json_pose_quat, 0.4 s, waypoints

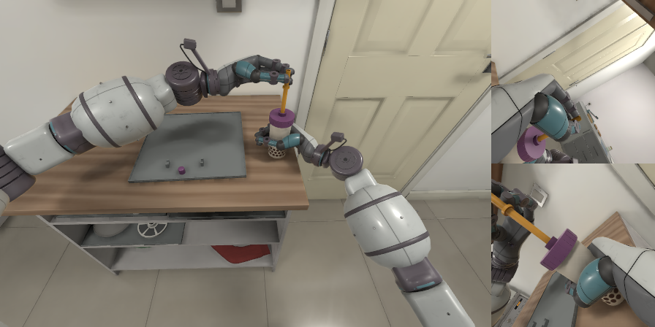R 730 163 58, -35 93 -12, 94 35 -1, 0, tips 29 49 148, 30 68 150, 6 58 148. L 753 119 251, -17 -98 4, -98 17 3, 5, tips 22 -44 152, 30 -69 155, 6 -70 154. Camera 229 27 484, 65 24 -72, 34 -94 0
{"right": {"position": [0.730, 0.163, 0.058], "rotation": [0.546, -0.428, -0.615, -0.375], "gripper": 0.000, "thumb": [0.029, 0.049, 0.148], "index": [0.030, 0.068, 0.150], "middle": [0.006, 0.058, 0.148]}, "left": {"position": [0.753, 0.119, 0.251], "rotation": [0.559, 0.455, -0.523, 0.454], "gripper": 0.005, "thumb": [0.022, -0.044, 0.152], "index": [0.030, -0.069, 0.155], "middle": [0.006, -0.070, 0.154]}}

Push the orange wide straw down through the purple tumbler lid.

{"right": {"position": [0.731, 0.164, 0.057], "rotation": [0.548, -0.428, -0.612, -0.375], "thumb": [0.033, 0.070, 0.139], "index": [0.029, 0.053, 0.145]}, "left": {"position": [0.752, 0.118, 0.199], "rotation": [0.560, 0.457, -0.523, 0.452], "gripper": 0.000, "thumb": [0.022, -0.063, 0.146], "index": [0.029, -0.056, 0.150], "middle": [0.006, -0.065, 0.152]}}
